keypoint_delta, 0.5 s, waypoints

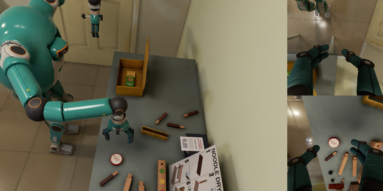R -19 973 526, 3 100 -7, 100 -3 -2, 80, tips 0 -49 146, 12 48 147, -12 48 147. L -208 954 1264, 0 100 1, 5 -1 100, 33, tips 0 25 145, 12 -24 146, -12 -25 146. Base. Camera 1956, 8 77 63, 100 -10 0

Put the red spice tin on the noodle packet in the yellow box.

R503566463495500498504501498t500500500 L501500500499500504499500495t500500500i500500500m500501500 B500500500
